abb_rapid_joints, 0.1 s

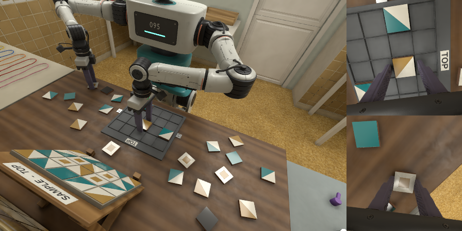R joints 93 80 -103 139 -97 83 -64, 293 -297 18, 0 0 -100, -84 -54 0, 47. L joints 86 31 -92 110 -94 88 -11, 405 96 25, 0 0 -100, 100 1 0, 62. Torso joints 353. Base. Camera 792 361 555, -66 -24 -71, -42 90 9
T_ROB_R: MoveAbsJ [92.9,80.0,-102.9,138.8,-97.3,82.7,-63.7], vmax, fine, tool0;
T_ROB_R: g_MoveTo 47.0;
T_ROB_L: MoveAbsJ [86.0,31.3,-91.6,109.6,-94.5,87.9,-11.3], vmax, fine, tool0;
T_ROB_L: g_MoveTo 61.9;
Set_torso [352.7];
Set_base [0.0,0.0,0.0];

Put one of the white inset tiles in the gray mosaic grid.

T_ROB_R: MoveAbsJ [93.0,80.1,-102.8,138.8,-97.1,82.9,-63.9], vmax, fine, tool0;
T_ROB_R: g_MoveTo 37.3;
T_ROB_L: MoveAbsJ [86.1,31.3,-91.5,109.7,-94.4,87.9,-11.2], vmax, fine, tool0;
Set_base [-0.1,0.0,0.0];
